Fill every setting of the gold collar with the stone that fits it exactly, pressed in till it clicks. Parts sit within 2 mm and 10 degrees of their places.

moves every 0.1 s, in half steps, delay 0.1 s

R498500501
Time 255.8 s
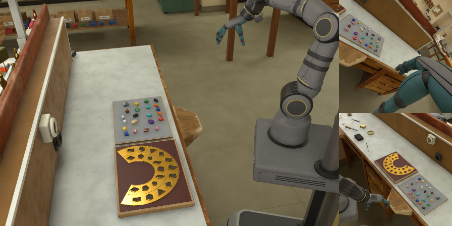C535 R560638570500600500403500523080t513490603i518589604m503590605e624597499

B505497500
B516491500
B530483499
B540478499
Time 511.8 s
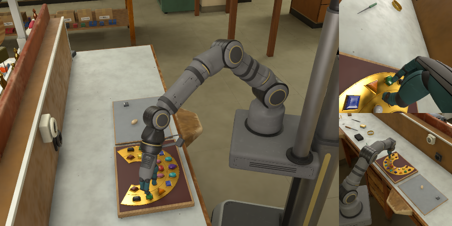C535 R483692428504600509460509409015t513519604i513557604m505537562e544616498

R500520504i499503501
R500520504
Ri499504502
Ri499505502
Ri499506502
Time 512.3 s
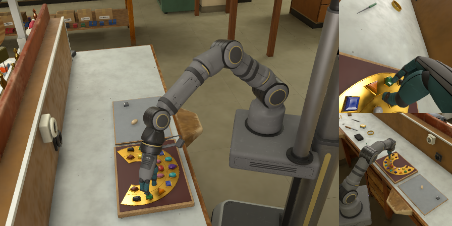C535 R483692427503600508460508409014t513519604i513556605m505537562e544616498

Ri499507502
R501516506t500498500i499510501
R501500506t500492500i500518501
R501480506t500489500i500523500
R503458505500500500500i500524499
R507438506496500502500i500511499
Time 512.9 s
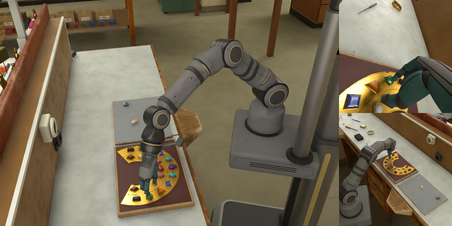C535 R483691428504600509460510409031t513511604i513573606m505537562e545615498

R518422514493500503500i500496500
R525412521491500504500i500492501
R534408530491500504500i500493500
R538412535491498504500
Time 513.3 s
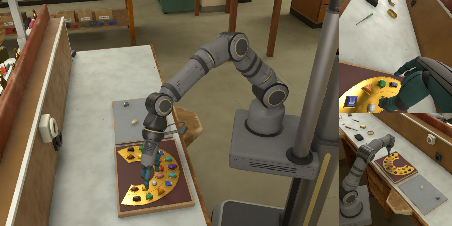C535 R485679430502600505460506409035t513508604i513574605m505537562e550610502

R538426535
R531444529495500503500
R519468518
R509486509
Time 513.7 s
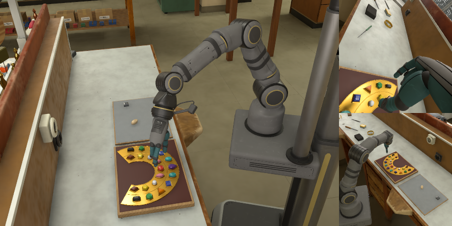C535 R492665435499600500460500408033t513508604i513571605m505537562e562601508

hold
hold
hold
hold
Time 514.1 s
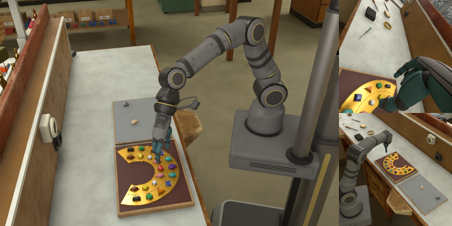C535 R493664436499600500460500409033t513508604i513571605m505537562e562601508

hold
hold
hold
hold
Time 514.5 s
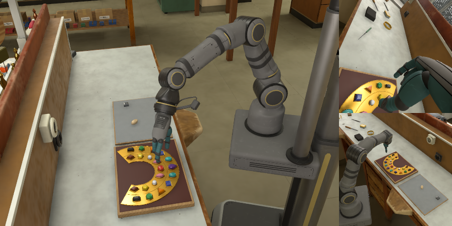C535 R493664436499600500460500409033t513508604i513571605m505537562e562601508

hold
hold
hold
hold
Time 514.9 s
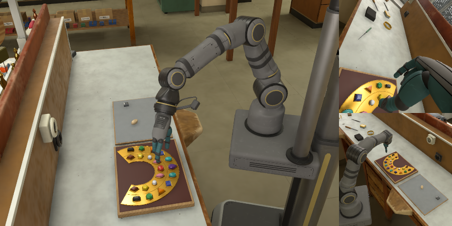C535 R493664436499600500460500409033t513508604i513571605m505537562e562601508

done
